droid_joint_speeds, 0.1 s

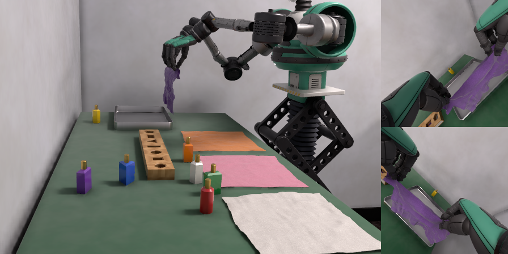R joints 36 34 -13 117 37 -90 17, 530 -210 242, 12 4 -99, 97 21 12, 0, tips 15 43 125, 22 55 127, 4 51 127, -12 47 122, -28 49 109. L joints 93 27 -86 104 48 -74 69, 536 -27 245, 13 -4 -99, -97 21 -14, 0, tips 13 -40 124, 22 -48 125, 2 -48 126, -12 -47 122, -28 -50 109. Torso joints 289. Base. Camera 767 1430 370, -20 -95 -24, -98 19 5

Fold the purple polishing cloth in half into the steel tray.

[-0.07, 0.04, 0.04, 0.12, 0.06, -0.08, 0.03, 1.00, 0.000, 0.000, 0.000, 0.000, 0.000, 0.000, 0.000, 0.000, 0.000, 0.000, 0.000, 0.000, 0.000, 0.000, 0.000, -0.01, 0.03, 0.01, 0.14, -0.02, -0.08, 0.08, 1.00, 0.000, 0.000, 0.000, 0.000, 0.000, 0.000, 0.000, 0.000, 0.000, 0.000, 0.000, 0.000, 0.000, 0.000, 0.000, 0.000, 0.000, 0.000, 0.00]
